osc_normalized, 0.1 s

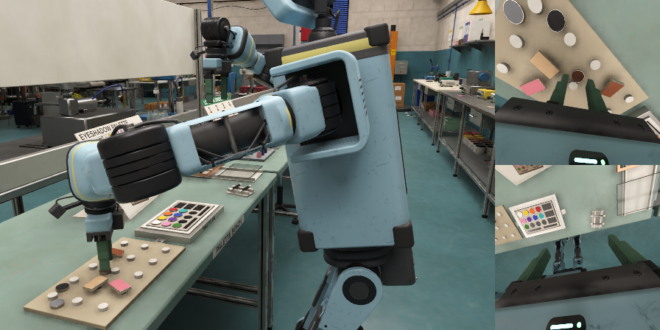R 389 -187 356, 0 0 -100, 0 -100 0, 110. L 449 333 41, 1 0 -100, 50 -86 1, 34. Base. Camera -89 964 467, 30 -92 -26, -95 -31 0

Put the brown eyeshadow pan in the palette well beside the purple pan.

[0.000, 0.000, 0.000, 0.000, 0.000, 0.000, -1.00, -0.001, 0.000, -0.028, -0.002, 0.000, 0.005, 0.38, 0.000, 0.000, 0.000]
